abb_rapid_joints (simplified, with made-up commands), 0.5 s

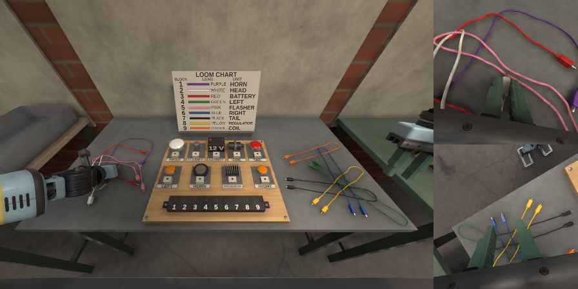R joints 148 75 -119 98 109 -106 40, 395 -466 233, -28 8 -96, 30 96 0, 30. L joints 105 69 -118 101 9 -37 -82, 577 456 18, 76 14 -63, 18 -98 0, 11. Torso joints 431. Base. Head 0 45. Camera 183 0 543, 71 0 -70, 0 -100 0
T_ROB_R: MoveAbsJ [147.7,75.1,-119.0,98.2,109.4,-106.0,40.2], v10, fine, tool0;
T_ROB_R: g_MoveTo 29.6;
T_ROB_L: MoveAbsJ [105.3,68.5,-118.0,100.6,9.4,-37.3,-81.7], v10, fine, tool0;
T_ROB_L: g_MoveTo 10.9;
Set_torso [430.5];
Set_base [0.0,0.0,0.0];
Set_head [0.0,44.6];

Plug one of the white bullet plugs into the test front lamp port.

T_ROB_L: MoveAbsJ [115.2,70.5,-118.5,106.0,28.4,-46.7,-92.9], v150, fine, tool0;
T_ROB_L: g_MoveTo 0.4;
Set_base [0.0,0.1,0.0];
